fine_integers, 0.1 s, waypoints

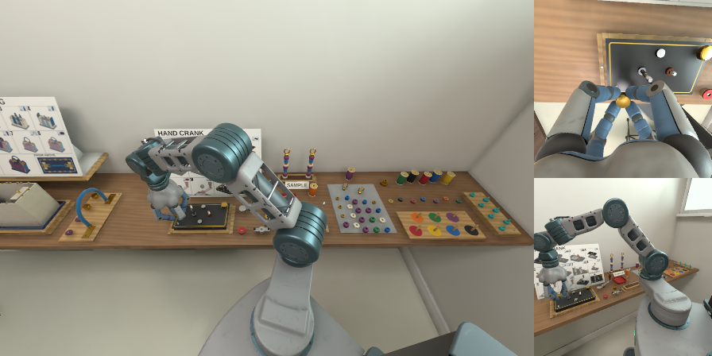R 560 33 99, 0 -4 -100, -100 -8 0, 18, tips 0 -19 157, 19 0 157, 0 19 157, -18 0 157. Base. Head -43 45. Camera 0 107 742, 52 -48 -71, -68 -73 0
55986,3262,9909,22869,-21118,375,1833,0,-1869,15690,1910,0,15687,0,1865,15652,-1817,0,15714,0,0,0,-7524,7853

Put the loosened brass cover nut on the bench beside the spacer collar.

53778,-475,11703,20262,-23648,327,276,0,-169,14790,-689,-100,14087,0,-635,14152,983,-100,13914,0,-2,-9,-7466,7858
